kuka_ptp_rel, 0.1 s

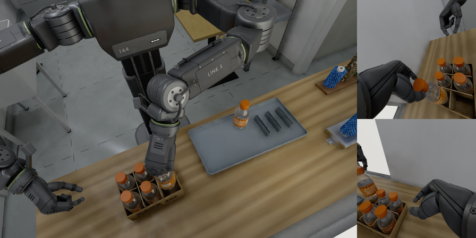R joints 99 77 -113 98 126 -30 8, 534 -303 1078, -3 64 -77, 100 5 0, 6, tips 13 26 104, 13 52 105, 5 37 62, -8 34 56, -18 33 50. L joints 93 15 -90 88 70 -61 41, 561 -77 1123, 0 0 -100, -79 61 0, 16, tips 11 -19 105, 12 -56 106, 6 -37 55, -9 -35 49, -18 -35 44. Torso joints 818. Base. Camera 766 -58 1610, -55 13 -83, 35 93 -9

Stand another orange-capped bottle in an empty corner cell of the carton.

R: GRIP(6.2)
L: PTP_REL {A1 -0.24, A2 0.14, A3 0.03, A4 -0.09, A5 0.03, A6 0.27, A7 -0.15}
L: GRIP(0.7)
